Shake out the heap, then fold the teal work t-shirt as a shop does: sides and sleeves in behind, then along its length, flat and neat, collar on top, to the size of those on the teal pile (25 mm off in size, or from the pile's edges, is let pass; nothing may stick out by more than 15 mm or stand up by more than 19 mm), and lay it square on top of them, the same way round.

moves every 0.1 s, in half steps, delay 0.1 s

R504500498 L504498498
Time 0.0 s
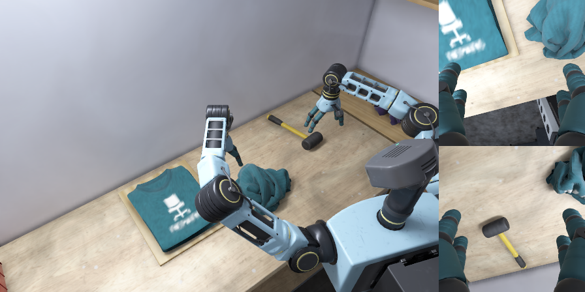C545 R593720499500600500403500475112t519434631i519566631m481566631r481434631e652679451 L492717448500600500597500525112t519566631i519434631m481434631r481566631e493665370

B500500505
B500500518
B500500536
R500498496 B500500551
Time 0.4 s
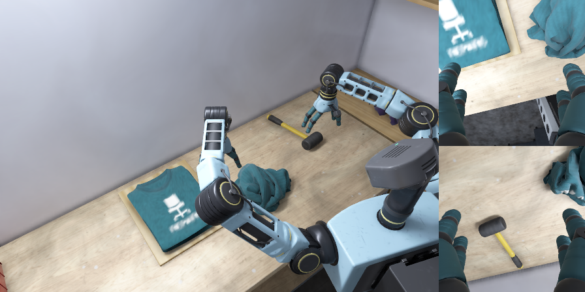C545 R589721499499600500404500472112t519434631i519566631m481566631r481434631e650679452 L489717444500600500596500529112t519566631i519434631m481434631r481566631e493665368

B500500562
B500500567
B500500566
L504498498 B500500559
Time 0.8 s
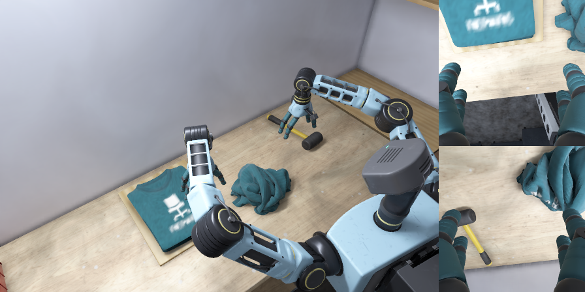C545 R563720493500600500411500455112t519434631i519566631m481566631r481434631e633679458 L475717421500600500589499545112t519566631i519434631m481434631r481566631e492665349

B500500548
B500500532
B500500514
hold
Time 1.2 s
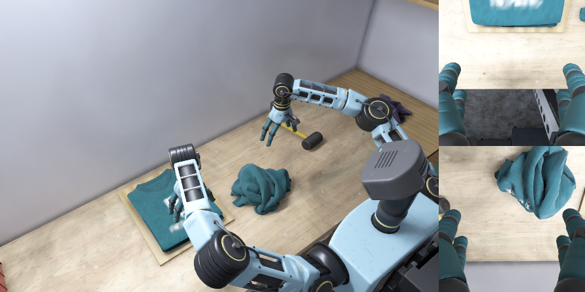C545 R547720487500600500417500444112t519434631i519566631m481566631r481434631e619679460 L468717404500600501583499556112t519566631i519434631m481434631r481566631e495665333

hold
hold
hold
hold
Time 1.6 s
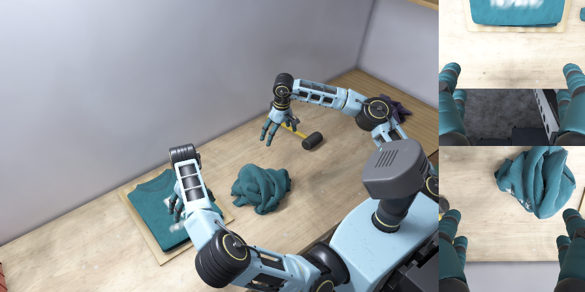C545 R547720487500600500417500444112t519434631i519566631m481566631r481434631e618679461 L468717405500600500583500556112t519566631i519434631m481434631r481566631e495665332

R504498498500498500500 L504498498500498500500
R504498498500494500500 L505498502500494500500
R504498498500488500500 L509498505500488500500
R504498498500480500500 L511498506500480500500
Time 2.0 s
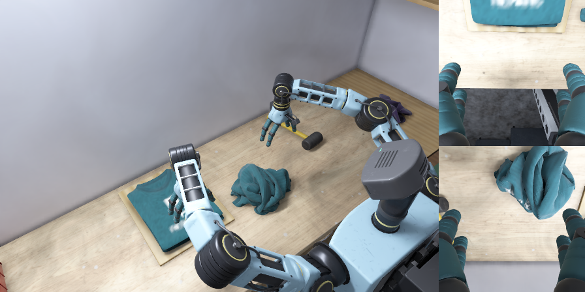C545 R547720487500600500418500443112t519434631i519566631m481566631r481434631e618679460 L468717405501600500582499557112t519566631i519434631m481434631r481566631e495665332

R505496496500472500500 L514496507500472500500
R504494494500466500500 L517496508500466500500e502496510
R504494494500460500500 L518494510500462500500e498502510
R502494495500458500500 L518496511500458500500e496502511
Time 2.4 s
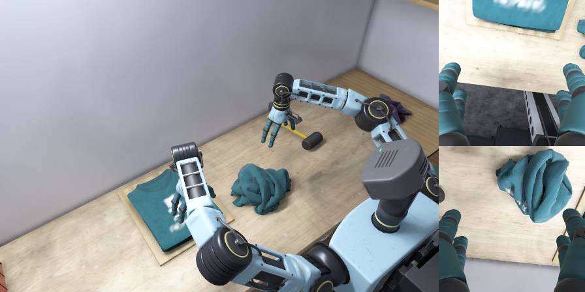C545 R547720486500600500428500430112t519434631i519566631m481566631r481434631e618679461 L470717406501600500572499570112t519566631i519434631m481434631r481566631e496664333

R502494495500456500500 L518496511500456500500e496504511
R502494495500456500500 L518496511501456502500e495504509
R504494494498456501500 L518496511501456502500e498502510
R504492494498458501500 L518494511500458500500e501496513
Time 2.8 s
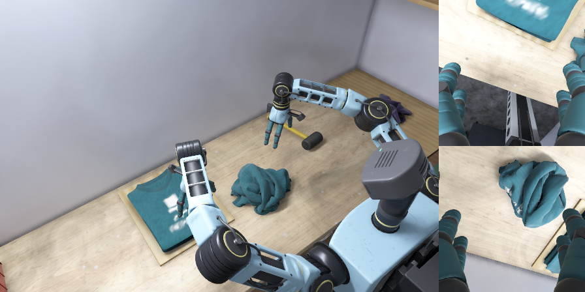C545 R547719486500600500448500415112t519434631i519566631m481566631r481434631e618679460 L473717408500600500552500586112t519566631i519434631m481434631r481566631e495664334

R504492494500458500500 L518496511500456500500e500498513
R502492495500458500500 L518494511500456500500e497502512
R502494495500456500500 L518496511500456500500e499502512
R502494495500456500500 L518496510500458500500e497504512
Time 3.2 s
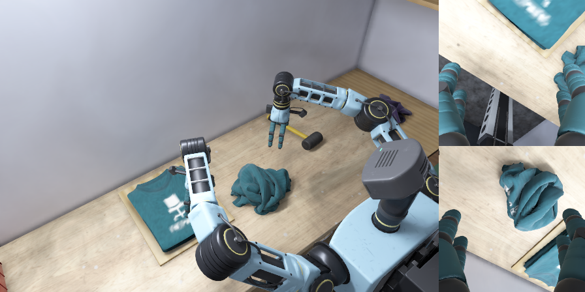C545 R547718485500600500471500404112t519434631i519566631m481566631r481434631e618679460 L475716410500600500529500596112t519566631i519434631m481434631r481566631e495664336

R502494495500456500500 L518496511500458500500e497504512
R504492494500456500500 L520496511500458500500e498502514
R504492494500456500500 L520494511500456500500e502496514
R504492494500456500500 L520494511500456500500e501498513
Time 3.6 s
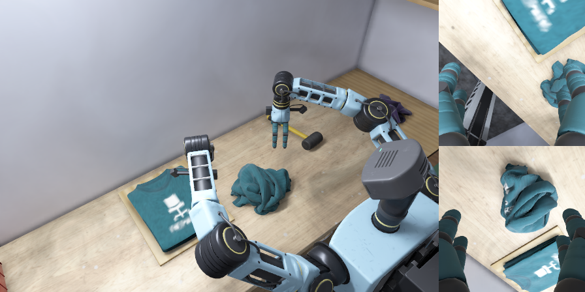C545 R547717484500600500496500400112t519434631i519566631m481566631r481434631e617679460 L478716412500600500504500600112t519566631i519434631m481434631r481566631e495664337

R504494494500458500500 L518496511500456500500e498502514
R502494495498458501500 L518496511500458500500e498502514
R502494495498458501500 L518496511500456500500e498504514
R502494495500456500500 L518496511500456500500e495506513
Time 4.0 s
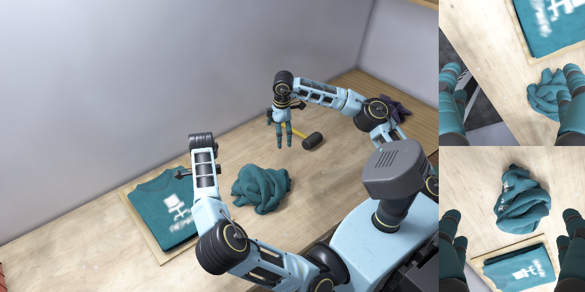C545 R547716484500600500521500402112t519434631i519566631m481566631r481434631e617679460 L481715414500600500479500598112t519566631i519434631m481434631r481566631e495664339

R504494494501458502500 L518496511500458500500e498502514
R504494494501458502500 L518496510500460500500e501498513
R502494495500464500500 L515496509500466500500e500500513
R502494495500470500500 L514496507500472500500e494508511
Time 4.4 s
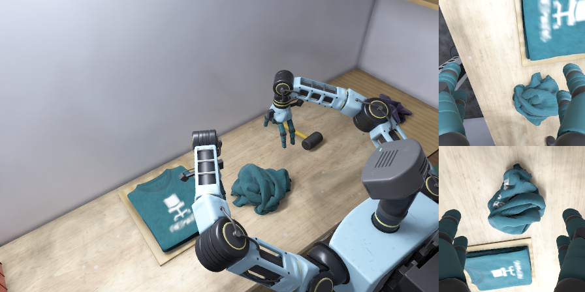C545 R546715483500600500545500410112t519434631i519566631m481566631r481434631e617679460 L483715416500600500455500590112t519566631i519434631m481434631r481566631e495664340

R503496497500480500500 L511496504500480500500e493508510
R503498497500488500500 L508498503500486500500
R504498498500494500500
hold
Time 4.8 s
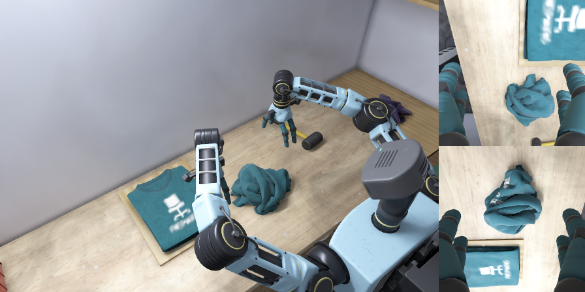C545 R546714482500600500555500416112t519434631i519566631m481566631r481434631e617679460 L484714417500600500445500584112t519566631i519434631m481434631r481566631e494665341

hold
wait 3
R505498497 L504498498
R507498497 L505496497
hold
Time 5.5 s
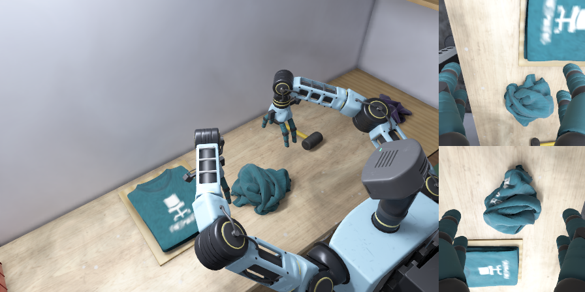C545 R546714482500600500555500417112t519434631i519566631m481566631r481434631e617679460 L485714417500600500445500583112t519566631i519434631m481434631r481566631e494665341

hold
hold
hold
R506508499
R512520501
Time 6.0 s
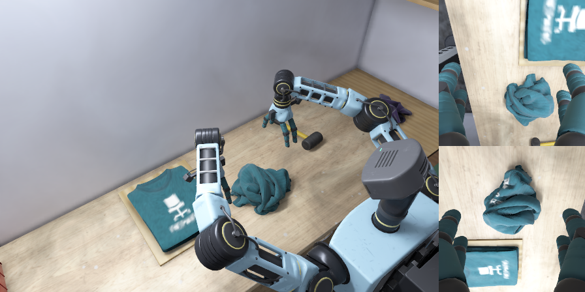C545 R547714482500600500555500417112t519434631i519566631m481566631r481434631e617679460 L485714417500600500445500583112t519566631i519434631m481434631r481566631e494665341

R522540505
R531560510
R536572512
R539578513
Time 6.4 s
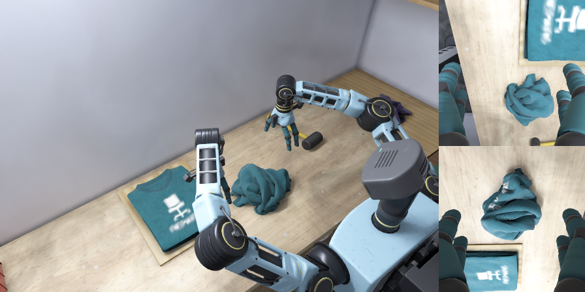C545 R550721483500600500555500417112t519434631i519566631m481566631r481434631e621681463 L485714417500600500445500583112t519566631i519434631m481434631r481566631e494665341

R538578511
R540578510
R538578511
R538578511
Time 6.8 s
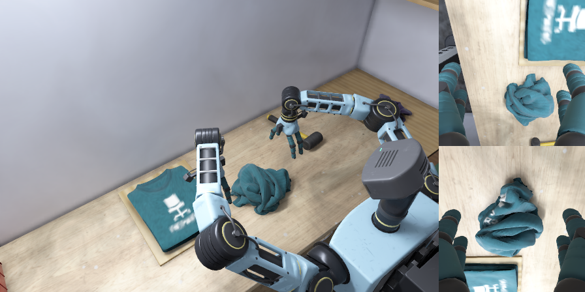C545 R556735485500600500555500417112t519434631i519566631m481566631r481434631e629686468 L485714417500600500445500583112t519566631i519434631m481434631r481566631e494665341

R538578511500498500500
R538574511
R533560509
R522542505
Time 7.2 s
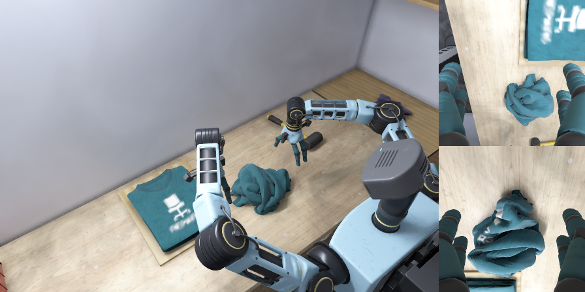C545 R562748487500600500556500417112t519434631i519566631m481566631r481434631e636692471 L485714417500600500445500583112t519566631i519434631m481434631r481566631e494665341

R512524501
R506510499
L501500497
hold
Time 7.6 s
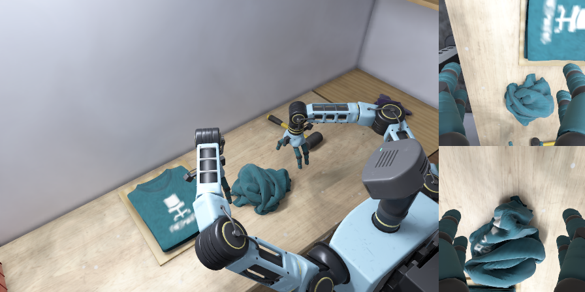C545 R564752488500600500556500417112t519434631i519566631m481566631r481434631e639694472 L485714417500600500445500583112t519566631i519434631m481434631r481566631e494665341

hold
R503504497500502500500
R503514497500504500500t500502500i500499500m500499500r500501500
R504532494500508500500t500505501i500493502m500493502r500507502
R507546490500510500500t500504500i500496500m500496500r500504500
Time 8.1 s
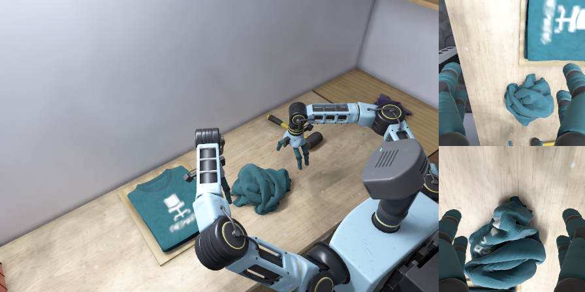C545 R564753488500600500555500416112t519435631i519565631m481565631r481435631e639695472 L485714417500600500445500583112t519566631i519434631m481434631r481566631e494665341

R506556489500512500500t500507502i500489503m500489503r500511503
R506560489501514502500t500503499i500498499m500498499r500502499
R506562489499514503500t500504501i500495501m500495501r500505501e499516503
R507562490501514502500t500510501i500485502m500485502r500515502e499518503
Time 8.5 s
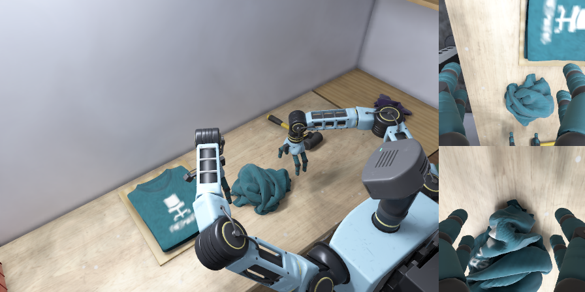C545 R564763486500600500549500413100t519442632i519558633m481558633r481442633e639698472 L485714417500600500445500583112t519566631i519434631m481434631r481566631e494665341

R506560493500514500500t500501500i500500499m500500499r500500499
R504560494500514500500t500506500i500491501m500491501r500509501
R503560497t500497498i500506497m500506497r500494497
R501562497t500502500i500497500m500497500r500503500
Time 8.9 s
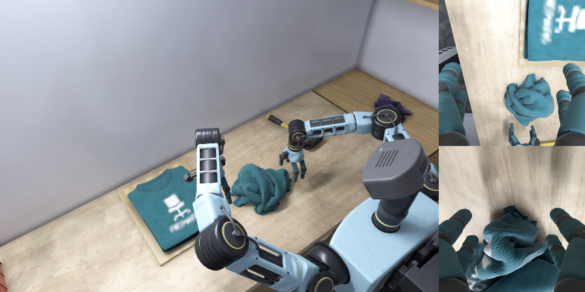C545 R565773485500600500542500409087t519447632i519551633m481551633r481449633e639701473 L485714417500600500445500583112t519566631i519434631m481434631r481566631e494665341

R502562499t500497499i500504498m500504498r500496498
R502560499t500504500i500496500m500496500r500504500
R504548498t500498500i500504499m500504499r500496499
R503534497t500503500i500497500m500497500r500503500
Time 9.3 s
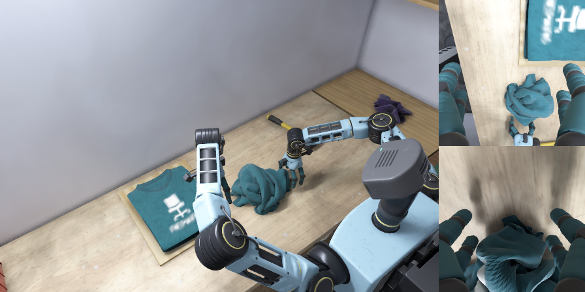C545 R565783485500600499541499409087t519448632i519551632m481551632r481449632e637706473 L485714417500600500445500583112t519566631i519434631m481434631r481566631e494665341

Rt500498499i500503499m500503499r500497499
R502508499
hold
hold
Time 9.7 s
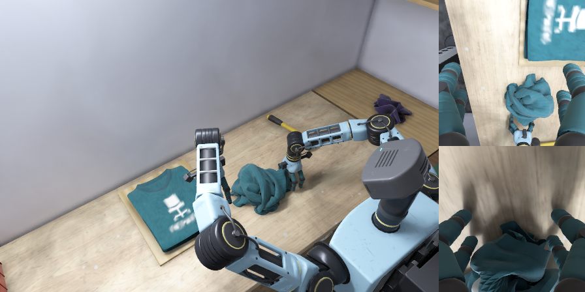C545 R565787485500600500541500409091t519446631i519553631m481553631r481447631e637708473 L485714417500600500445500583112t519566631i519434631m481434631r481566631e494665341

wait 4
R500498500
hold
hold
R501498497
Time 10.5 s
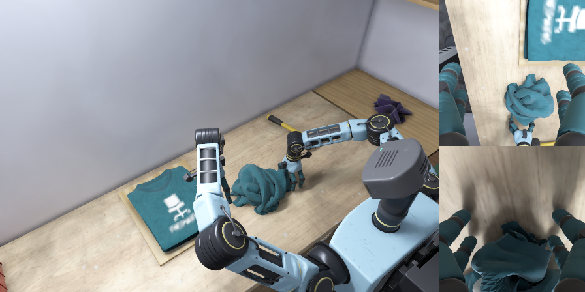C545 R565787485500600500541500409092t519446631i519554631m481554631r481446631e637708473 L485714417500600500445500583112t519566631i519434631m481434631r481566631e494665341

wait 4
R501500497t500503501i500497501m500497501r500503501
R498500496t500507501i500491501m500491501r500509501
R497500495t500503500i500497500m500497500r500503500
R496502495t500509501i500487501m500487501r500513501
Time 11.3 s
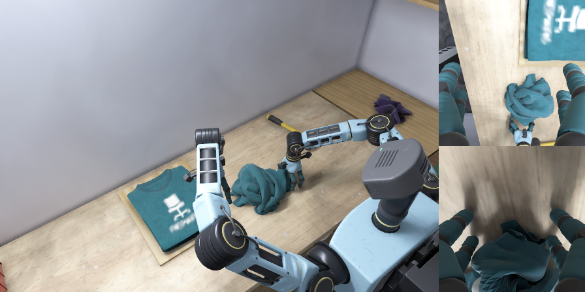C545 R564787485500600500541500409083t519450632i519550632m481549632r481450632e636708473 L485714417500600500445500583112t519566631i519434631m481434631r481566631e494665341

R495502494t500501500i500500499m500500499r500500499
R493502494t500508500i500489500m500489500r500511500
R493502494t500501499i500501499m500501499r500499499
R493502494t500506499i500491499m500491499r500509499
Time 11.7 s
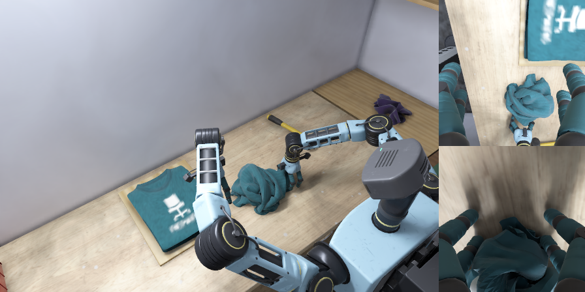C545 R563787484500600500541500409071t519456632i519543632m481543632r481457632e635708473 L485714417500600500445500583112t519566631i519434631m481434631r481566631e494665341

Rt500498499i500503499m500503499r500497499
Rt500498500
hold
Rt500502500i500499500m500499500r500501500
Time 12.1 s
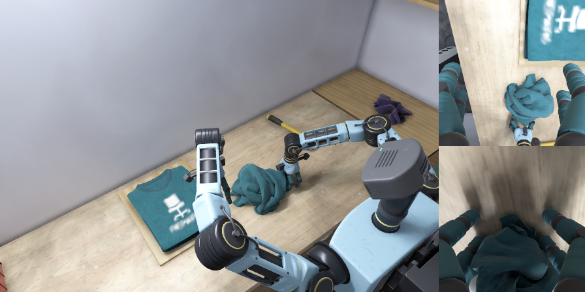C545 R562788484500600500541500409071t519456631i519543631m481543631r481457631e634709473 L485714417500600500445500583112t519566631i519434631m481434631r481566631e494665341

R501500497502502499500i500498500m500498500r500502500
hold
hold
hold
hold
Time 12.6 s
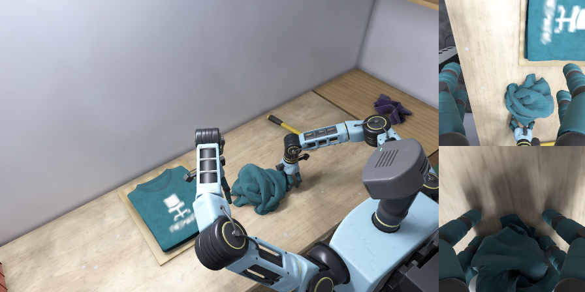C545 R562788484500600500540500408068t519458631i519542631m481542631r481458631e634709472 L485714417500600500445500583112t519566631i519434631m481434631r481566631e494665341

Rt500503500i500496500m500496500r500504500
Rt500510499i500486499m500486499r500514499
Rt500504500i500494500m500494500r500506500
Rt500511499i500484498m500483498r500516498
Rt500500501i500502500m500501500r500499500
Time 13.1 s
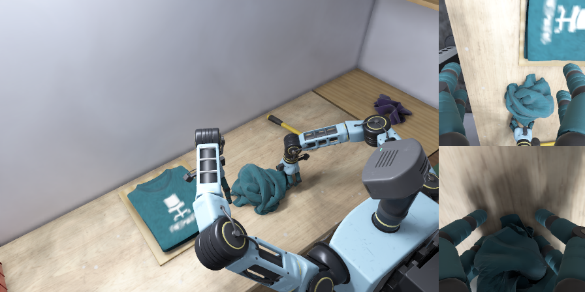C545 R562788484500600500540500408053t519464631i519534631m481534631r481466631e634709473 L485714417500600500445500583112t519566631i519434631m481434631r481566631e494665341

hold
Rt500500501i500503501m500503501r500497501
Rt500502500
Rt500505499i500495500m500495500r500504500
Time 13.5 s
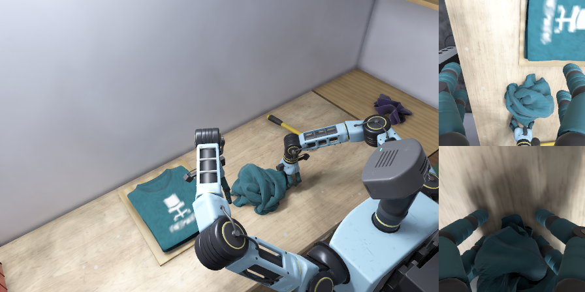C545 R562788484500600500540500408051t519466631i519533631m481533631r481467631e634709472 L485714417500600500445500583112t519566631i519434631m481434631r481566631e494665341

Ri500494499m500494499r500506499
Rt500511498i500483497m500483497r500517497
Rt500503500i500495500m500495500r500505500
Rt500510498i500487497m500486497r500514497
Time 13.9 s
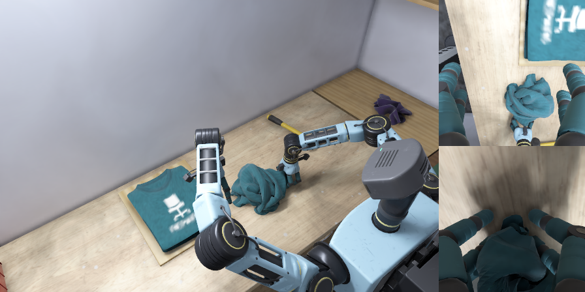C545 R562788484500600500540500408033t519474630i519523630m481524630r481476630e634709473 L485714417500600500445500583112t519566631i519434631m481434631r481566631e494665341

Rt500496501i500507501m500507501r500493501
Rm500508501r500493501
Ri500509502m500512502
Rm500506501
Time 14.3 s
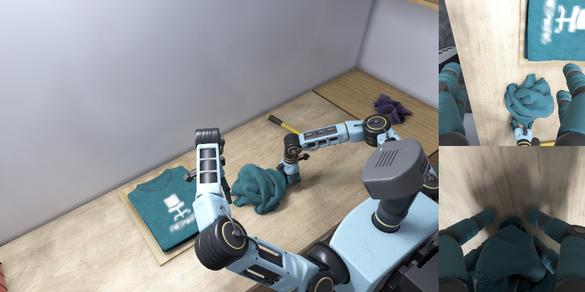C545 R562788484500600500540500408037t519473631i519526630m481527630r481474630e634709472 L485714417500600500445500583112t519566631i519434631m481434631r481566631e494665341

Rm500503501
Rt500502500i500497500m500497500r500503500
Rt500509498i500487497m500486497r500513497
Rt500503499i500495499m500495499r500504499
Rt500509498i500485496m500485496r500514496
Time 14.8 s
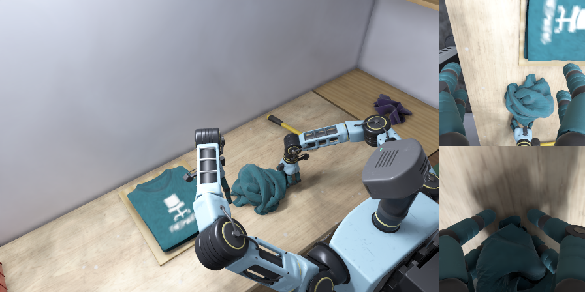C545 R562788484500600500540500408030t519476630i519522630m481524630r481478630e634709473 L485714417500600500445500583112t519566631i519434631m481434631r481566631e494665341

Rt500499501i500500501m500499501r500500501
Rt500506499i500491498m500490498r500509498
Rt500499501i500501501m500500501r500499501
Rt500499501i500506502m500504502r500496502
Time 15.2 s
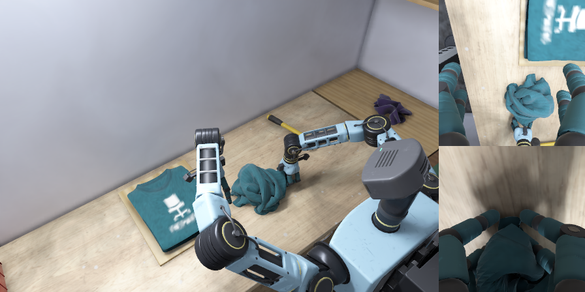C545 R562788484500600500540500408019t519480630i519515629m481518629r481483629e634709472 L485714417500600500445500583112t519566631i519434631m481434631r481566631e494665341

Rt500498501i500502501m500501501r500498501
Rt500505499i500493498m500492498r500507498
Rt500502500i500497500m500497500r500503500
Rt500507498i500489497m500489497r500511497
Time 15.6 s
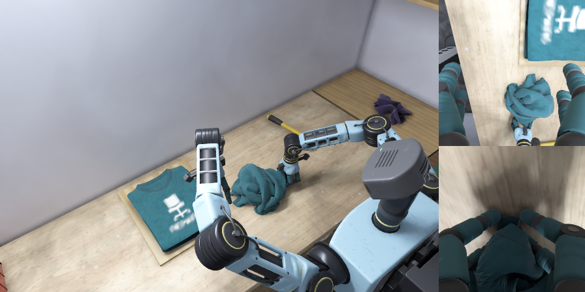C545 R562788484500600500540500408017t519481630i519515629m481517630r481484629e634709472 L485714417500600500445500583112t519566631i519434631m481434631r481566631e494665341

Rt500500501i500501501m500499501r500500501
Rt500499501i500506502m500504501r500495502
Rt500498501i500503502m500501501r500498502
Rt500504499i500493498m500493498r500507498
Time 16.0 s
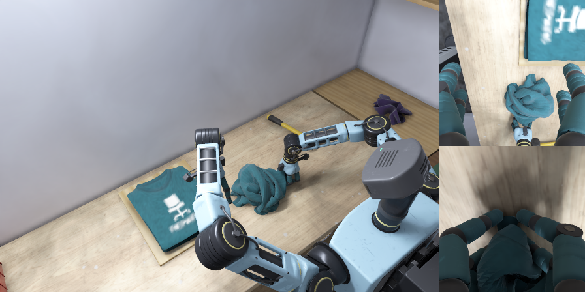C545 R562788484500600500540500408016t519482631i519515630m481516630r481484630e634709472 L485714417500600500445500583112t519566631i519434631m481434631r481566631e494665341

Rt500502500i500498500m500498500r500503500
Rt500507498i500491496m500490496r500510496
Rt500502501i500502502m500500501r500500501
Rt500501500i500498500m500497500r500503500
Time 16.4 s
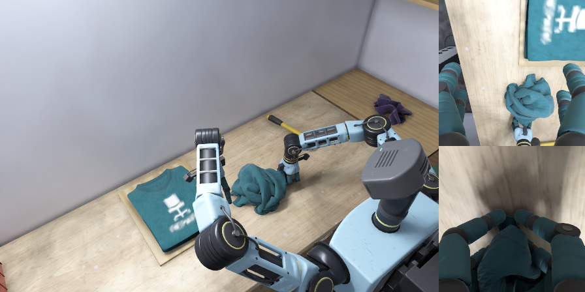C545 R562788484500600500540500408006t519487630i519509629m481512629r481489629e634709473 L485714417500600500445500583112t519566631i519434631m481434631r481566631e494665341

Rt500506498i500489496m500487495r500513495
Rt500501500i500499500m500498500r500502500
Rt500506498i500493497m500491496r500509496
Rt500508497i500490495m500484493r500515493
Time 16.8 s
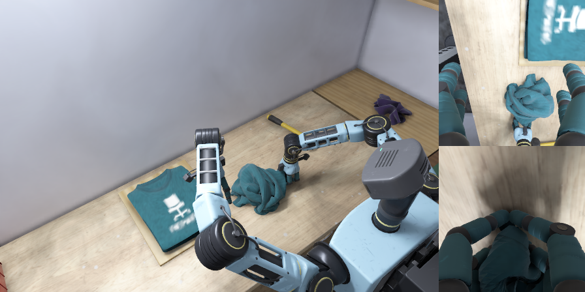C545 R562788484500600500540500408000t519490629i519505628m481511630r481489630e634709473 L485714417500600500445500583112t519566631i519434631m481434631r481566631e494665341

Rt500514493i500481489m500477487r500524487
Rm500476487
Rt500516491i500477485m500471482r500529482
Rt500517491i500476484m500470481r500530481
hold
Rm500470480r500530480
Ri500476483
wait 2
R502494499
R502488499
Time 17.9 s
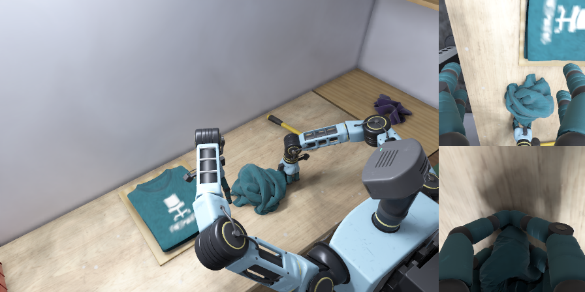C545 R562788484500600500540500408000t519493628i519503627m481509629r481491629e634709473 L485714417500600500445500583112t519566631i519434631m481434631r481566631e494665341

R501476497
R498462496
R496448495
R495434494
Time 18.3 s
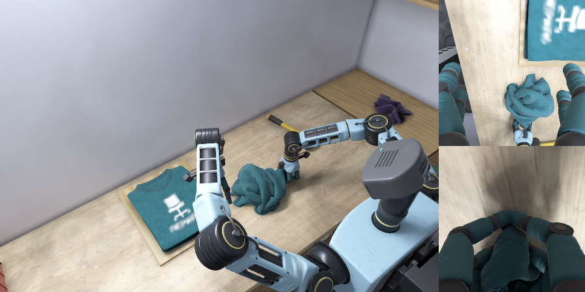C545 R562784484500600500540500408000t519493628i519503627m481509629r481491629e634707473 L485714417500600500445500583112t519566631i519434631m481434631r481566631e494665341

R492420493498498501500
R492408493
R490402492501498502500
R487400491e494454492
